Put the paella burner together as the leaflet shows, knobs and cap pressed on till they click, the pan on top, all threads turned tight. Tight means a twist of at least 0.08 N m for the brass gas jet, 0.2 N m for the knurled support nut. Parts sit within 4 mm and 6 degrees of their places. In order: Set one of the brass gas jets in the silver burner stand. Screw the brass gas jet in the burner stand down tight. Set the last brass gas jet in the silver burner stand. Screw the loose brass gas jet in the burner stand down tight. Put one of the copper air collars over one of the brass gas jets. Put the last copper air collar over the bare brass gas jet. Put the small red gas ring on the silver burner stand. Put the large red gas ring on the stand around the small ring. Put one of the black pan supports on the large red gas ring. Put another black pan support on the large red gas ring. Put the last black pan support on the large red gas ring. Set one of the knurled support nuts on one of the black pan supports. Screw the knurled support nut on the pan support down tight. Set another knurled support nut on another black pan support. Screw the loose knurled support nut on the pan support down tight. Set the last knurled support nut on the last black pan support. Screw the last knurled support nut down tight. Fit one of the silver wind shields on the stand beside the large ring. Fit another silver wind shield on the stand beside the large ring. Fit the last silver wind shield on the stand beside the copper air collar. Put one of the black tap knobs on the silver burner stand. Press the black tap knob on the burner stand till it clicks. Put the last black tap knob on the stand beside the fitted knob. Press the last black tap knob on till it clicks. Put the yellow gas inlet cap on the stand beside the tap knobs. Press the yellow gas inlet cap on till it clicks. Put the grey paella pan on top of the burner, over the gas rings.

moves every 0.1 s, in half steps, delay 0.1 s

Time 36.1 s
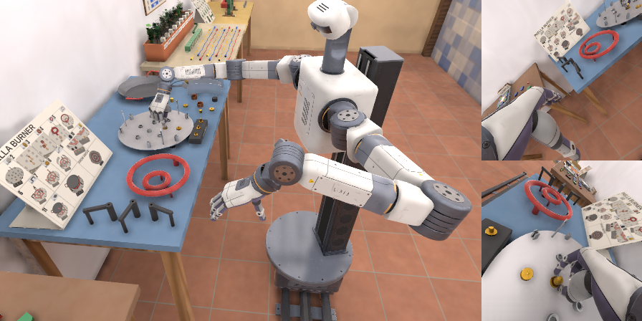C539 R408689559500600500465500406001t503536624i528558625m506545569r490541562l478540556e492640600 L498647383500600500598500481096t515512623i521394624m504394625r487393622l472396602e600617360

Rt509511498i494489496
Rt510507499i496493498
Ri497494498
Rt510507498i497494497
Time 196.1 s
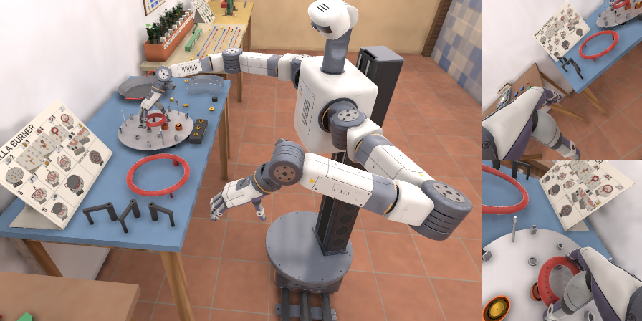C539 R397686559509600496422504437096t515488623i520604624m504596626r487595622l473597606e489629598 L498647383500600500598500481096t515512623i521394624m504394625r487393622l472396602e600617360

hold
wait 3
R500500500t498519503i498486503m502490500r501498500
Rt499505501i500496501m501497500r500499500
Rt500499500i500501500m500501500r500501500l500501499
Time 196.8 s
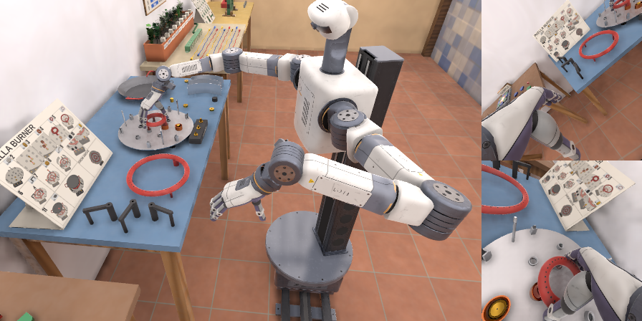C539 R397686559509599496422504437096t515487622i521606624m504597626r487595622l473597606e489629598 L498647383500600500598500481096t515512623i521394624m504394625r487393622l472396602e600617360

Rt500497499i500503499m500503500r500504500l500503499
Rt500496499i499504499m500507500r500507500l500505498
Rt500492495i500511493m500518495r500516496l500509495
R500502500t500494496i500512492m500514495r500514496l500507495
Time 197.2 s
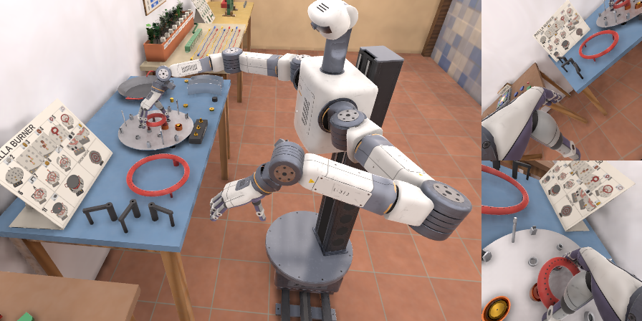C539 R397686559509599496422505437096t515481620i520611622m504605625r487604622l473602603e489629597 L498647383500600500598500481096t515512623i521394624m504394625r487393622l472396602e600617360

Rt500498498i501504497r500510496l500506496
Rt502502500i500497501
Rt502502501i500495503l499504497
Ri500497502l499504497
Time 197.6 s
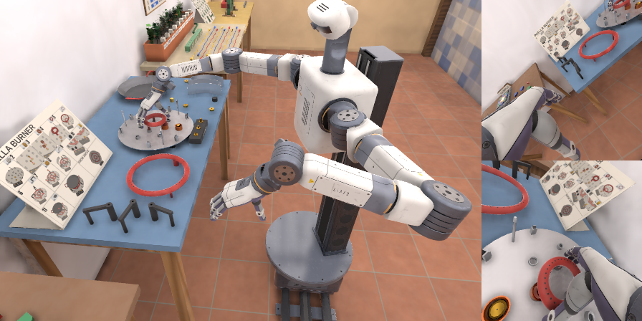C539 R397686559509599496422505437096t517480619i521614619m504614621r487614618l473606601e489629597 L498647383500600500598500481096t515512623i521394624m504394625r487393622l472396602e600617360

Rt499500500l499504497
Rt498500500
Rl499504497
Rl499504497
hold
Rl499504497
Rl499504497
Rl499504497
hold
R500480500
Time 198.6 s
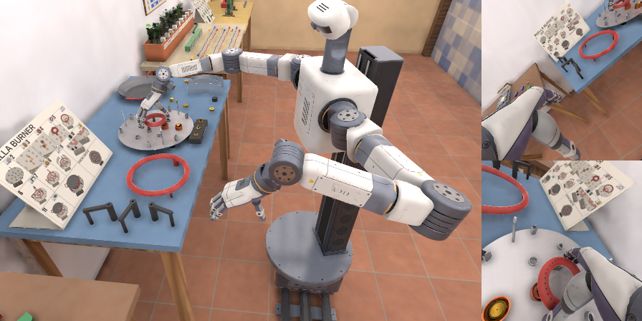C539 R397686559509599496422505437096t515480619i521613620m504614621r487614618l472609599e489629597 L498647383500600500598500481096t515512623i521394624m504394625r487393622l472396602e600617360

R500448500
R500426500
R502426501
R502450501
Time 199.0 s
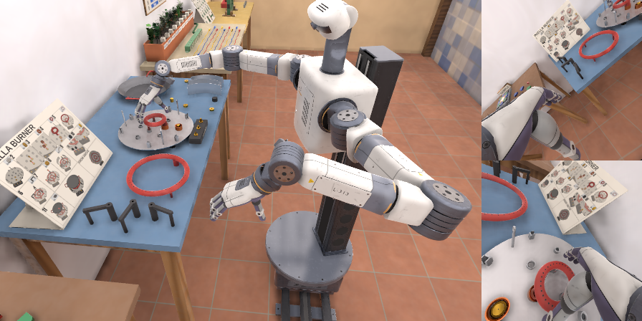C539 R397676559509600496422504437096t515480619i521613620m504614621r487614618l472609599e489624598 L498647383500600500598500481096t515512623i521394624m504394625r487393622l472396602e600617360

R500476500
hold
hold
hold
